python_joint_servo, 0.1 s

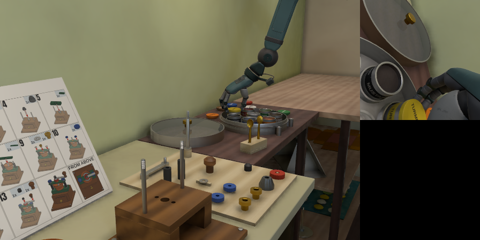R joints -13 66 97 -23 -24, 625 135 920, 14 -22 -97, 84 54 0, 45, tips 14 16 125, 25 76 125, 7 76 125. Torso joints 865. Base. Camera 161 1484 1250, 45 -86 -26, -89 -46 -1
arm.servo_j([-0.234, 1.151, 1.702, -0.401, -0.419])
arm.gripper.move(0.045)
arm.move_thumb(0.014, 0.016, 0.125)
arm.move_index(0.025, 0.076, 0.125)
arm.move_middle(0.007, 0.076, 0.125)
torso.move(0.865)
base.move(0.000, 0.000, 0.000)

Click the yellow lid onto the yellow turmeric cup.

arm.servo_j([-0.232, 1.177, 1.682, -0.404, -0.421])
arm.gripper.move(0.030)
arm.move_thumb(0.019, 0.058, 0.110)
arm.move_index(0.022, 0.055, 0.120)
arm.move_middle(0.006, 0.056, 0.118)
torso.move(0.864)
